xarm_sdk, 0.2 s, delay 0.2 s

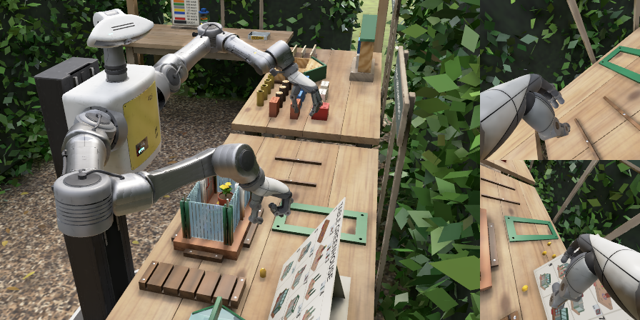R 572 -219 209, -1 -1 -100, 75 66 -1, 30, tips 14 19 123, 17 82 123, 6 47 80, -11 43 72. L 560 440 240, 1 -1 -100, -100 9 -1, 42, tips 14 -22 134, 25 -80 135, 6 -80 135, -11 -80 132. Base. Camera 761 -1188 926, -23 84 -48, 96 26 -1
right.set_servo_cartesian([571.7, -219.2, 209.3, -179.4, 0.2, 131.0])
right.set_gripper_position(244)
right.move_thumb(14.4, 18.7, 122.5)
right.move_index(16.6, 82.1, 123.3)
right.move_middle(6.3, 47.4, 80.3)
right.move_ring(-11.1, 43.1, 71.8)
left.set_servo_cartesian([560.4, 439.6, 240.1, -179.7, -0.3, -95.3])
left.set_gripper_position(344)
left.move_thumb(13.8, -21.5, 133.9)
left.move_index(24.5, -79.8, 135.2)
left.move_middle(6.1, -79.6, 135.5)
left.move_ring(-11.1, -80.1, 131.8)
base.move(0.0, 0.0, 0.0)

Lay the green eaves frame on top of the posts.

right.set_servo_cartesian([602.7, -128.8, 164.3, -179.9, -0.1, 149.2])
right.set_gripper_position(236)
right.move_thumb(14.4, 19.4, 122.9)
right.move_index(16.6, 80.6, 123.6)
right.move_middle(7.3, 47.4, 80.3)
right.move_ring(-11.1, 43.1, 70.8)
left.set_servo_cartesian([560.4, 439.7, 240.0, -179.6, -0.4, -95.3])
left.set_gripper_position(345)
left.move_thumb(13.7, -21.6, 133.8)
left.move_index(24.5, -79.9, 135.2)
left.move_middle(6.1, -79.5, 135.5)
base.move(-0.2, 0.0, 0.0)
